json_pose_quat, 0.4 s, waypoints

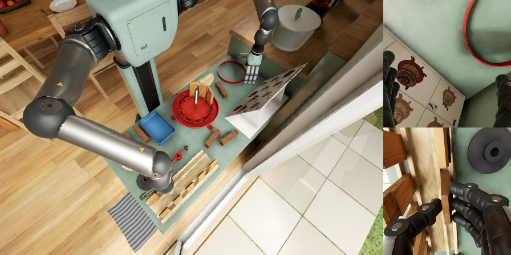R 566 -352 119, -6 0 -100, -100 1 6, 8, tips 0 -14 146, 23 11 147, 0 11 148, -23 13 146. L 425 421 135, 0 1 -100, -67 74 0, 126, tips 0 76 145, 23 -74 147, 0 -74 147, -23 -74 147. Base. Camera 722 -365 912, -31 33 -89, 70 71 2
{"right": {"position": [0.566, -0.352, 0.119], "rotation": [0.022, 0.703, -0.710, -0.023], "gripper": 0.008, "thumb": [0.000, -0.014, 0.146], "index": [0.023, 0.011, 0.147], "middle": [0.000, 0.011, 0.148], "ring": [-0.023, 0.013, 0.146]}, "left": {"position": [0.425, 0.421, 0.135], "rotation": [0.003, -0.357, 0.934, 0.002], "gripper": 0.126, "thumb": [0.000, 0.076, 0.145], "index": [0.023, -0.074, 0.147], "middle": [0.000, -0.074, 0.147], "ring": [-0.023, -0.074, 0.147]}, "base": [0.000, 0.000, 0.000]}

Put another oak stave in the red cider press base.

{"right": {"position": [0.565, -0.352, 0.119], "rotation": [0.021, 0.701, -0.713, -0.020], "gripper": 0.006, "thumb": [0.000, -0.012, 0.144], "index": [0.023, 0.008, 0.147], "middle": [0.000, 0.010, 0.146], "ring": [-0.023, 0.011, 0.146]}, "base": [0.001, 0.000, 0.000]}
